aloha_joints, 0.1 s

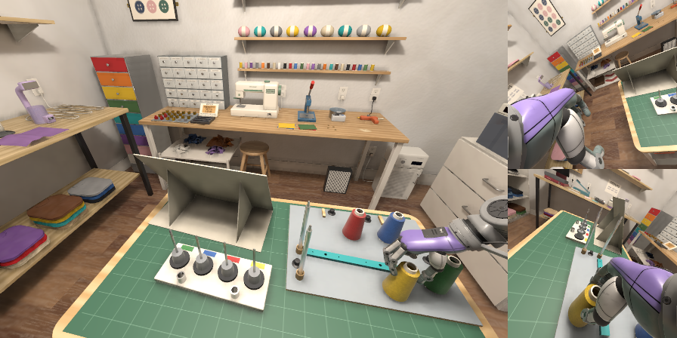R joints 77 92 -79 91 134 -53 -71, 369 -428 91, -13 11 -99, 65 76 0, 36, tips 15 21 124, 23 71 125, 6 72 125, -10 40 63. L joints 152 88 -84 108 92 -96 20, 401 418 441, 0 0 -100, -100 0 0, 40, tips 15 -9 116, 15 -84 116, 7 -43 74, -10 -40 66. Torso joints 436. Base. Camera 172 -17 560, 83 -16 -54, -19 -98 0
[2.655, 1.544, -1.464, 1.891, 1.604, -1.667, 0.352, 0.41, 0.015, -0.009, 0.116, 0.015, -0.084, 0.116, 0.007, -0.043, 0.074, -0.010, -0.040, 0.066, 1.343, 1.599, -1.374, 1.585, 2.346, -0.920, -1.245, 0.38, 0.015, 0.021, 0.124, 0.023, 0.071, 0.125, 0.006, 0.072, 0.125, -0.010, 0.040, 0.063, 0.436, 0.000, 0.000, 0.000]

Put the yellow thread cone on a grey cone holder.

[2.655, 1.544, -1.464, 1.891, 1.604, -1.667, 0.352, 0.41, 0.015, -0.009, 0.115, 0.015, -0.085, 0.116, 0.007, -0.043, 0.074, -0.010, -0.040, 0.065, 1.344, 1.601, -1.372, 1.588, 2.344, -0.921, -1.241, 0.22, 0.017, 0.049, 0.116, 0.022, 0.056, 0.121, 0.006, 0.058, 0.120, -0.010, 0.040, 0.061, 0.436, 0.000, 0.000, 0.000]
